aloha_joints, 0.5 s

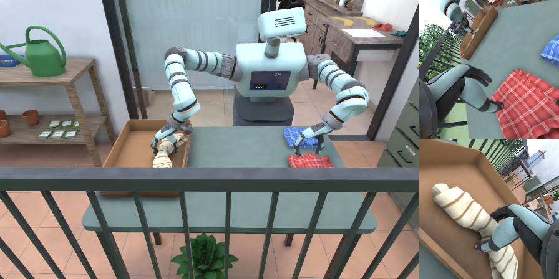R joints 132 73 -122 77 -124 101 -101, 647 -439 856, 0 5 -100, 10 -99 -5, 54, tips 12 8 105, 17 77 105, 3 71 105. L joints 107 35 -46 49 127 -100 -24, 703 52 902, 12 2 -99, -3 100 2, 49, tips 13 -8 104, 17 -70 105, 3 -70 105. Torso joints 83. Base. Camera 1407 -240 1468, -81 -4 -59, -4 100 -2
[1.859, 0.613, -0.802, 0.857, 2.220, -1.746, -0.410, 0.61, 0.013, -0.008, 0.104, 0.017, -0.070, 0.105, 0.003, -0.070, 0.105, 2.306, 1.276, -2.123, 1.349, -2.169, 1.763, -1.764, 0.67, 0.012, 0.008, 0.105, 0.017, 0.077, 0.105, 0.003, 0.071, 0.105, 0.083, 0.000, 0.000, 0.000]

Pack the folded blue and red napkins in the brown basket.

[1.859, 0.612, -0.802, 0.856, 2.220, -1.746, -0.411, 0.61, 0.013, -0.008, 0.104, 0.017, -0.070, 0.105, 0.003, -0.070, 0.105, 2.423, 1.269, -2.156, 1.289, -2.169, 1.867, -1.903, 0.64, 0.012, 0.007, 0.105, 0.018, 0.072, 0.105, 0.003, 0.071, 0.105, 0.083, 0.000, 0.000, 0.000]
